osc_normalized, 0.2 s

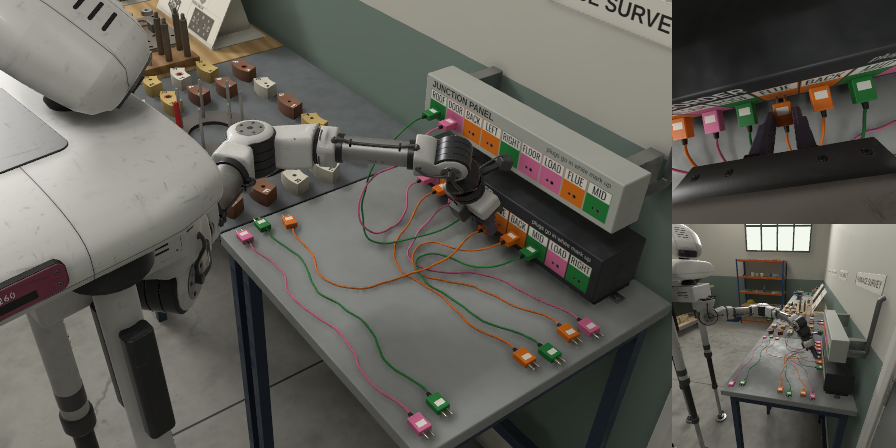R 901 -100 49, 49 -8 -87, -16 -99 0, 24. Base. Camera -122 -757 941, 54 58 -60, 73 -68 0

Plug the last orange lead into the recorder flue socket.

[0.052, -0.008, -0.007, 0.001, -0.018, 0.000, 1.00, 0.000, 0.000, 0.000]
